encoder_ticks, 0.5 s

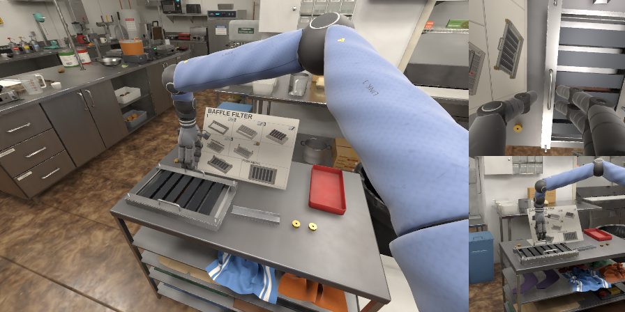R joints 109 9 -115 80 -71 21 9, 859 49 102, 0 0 -100, -88 47 0, 32, tips 0 -28 177, 15 26 178, -15 27 178. Torso joints 652. Head -9 35. Camera 145 -16 634, 80 -12 -58, -15 -99 0
3285,2152,737,2964,1240,2290,2150,32,0,-28,177,15,26,178,-15,27,178,652,1948,2450

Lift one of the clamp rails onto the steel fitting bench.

3265,2150,734,2963,1249,2279,2147,21,0,-22,176,15,22,178,-15,21,177,652,1948,2450
